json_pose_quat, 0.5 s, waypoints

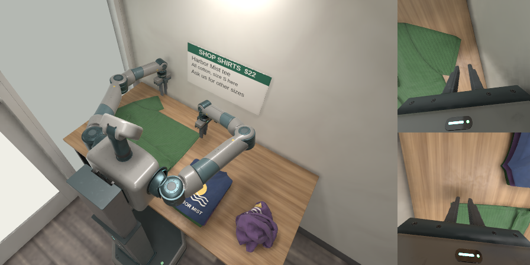R 610 -63 91, 0 0 -100, -100 9 0, 25. L 780 408 91, 0 0 -100, 98 -18 0, 27. Base. Camera -240 -536 1319, 54 32 -78, 55 -83 4
{"right": {"position": [0.610, -0.063, 0.091], "rotation": [0.000, 0.676, -0.737, 0.000], "gripper": 0.025}, "left": {"position": [0.780, 0.408, 0.091], "rotation": [0.001, -0.768, -0.640, -0.001], "gripper": 0.027}, "base": [0.000, 0.000, 0.000]}

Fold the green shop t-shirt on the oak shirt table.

{"right": {"position": [0.610, -0.064, 0.091]}, "left": {"position": [0.780, 0.408, 0.092], "rotation": [0.001, -0.768, -0.640, -0.002]}, "base": [0.007, 0.000, -0.005]}
